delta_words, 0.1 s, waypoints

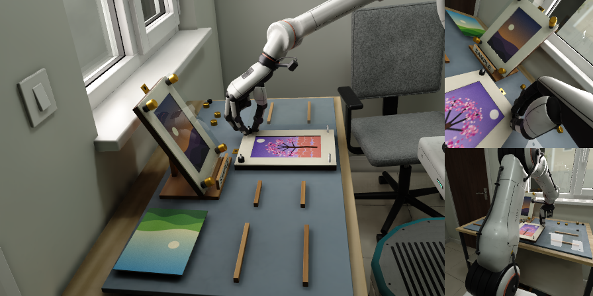R 23 579 1222, 1 100 1, -99 1 -17, 13, tips 21 49 177, 34 80 178, 9 86 178, -14 61 80, -31 59 73. Base. Camera 632, -5 47 88, 99 10 0

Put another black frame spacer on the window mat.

R left 1 down 1 ccw 1 open 17t500491499i500509500m500505500r500496508l501497510 B499500500
